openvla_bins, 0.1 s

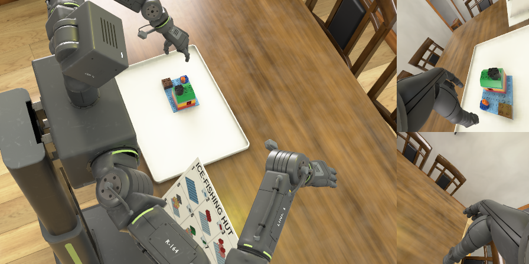R 260 118 1295, -4 48 87, 93 -30 20, 81, tips 13 -10 103, 18 89 104, 3 90 105, -11 90 102, -24 88 86. L -70 -253 1810, -4 49 87, -91 -37 17, 40, tips 12 -3 104, 13 -75 105, 6 -36 62, -8 -33 54, -18 -32 49. Base. Camera 2377, 3 -48 -88

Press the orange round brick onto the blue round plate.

128 128 128 128 128 128 255 128 128 128 128 128 128 128 128 128 128 128 128 128 128 128 128 128 128 128 128 128 128 128 128 128 128 128 128 128 128 128 128 128 129 128 128 128 128 128 128
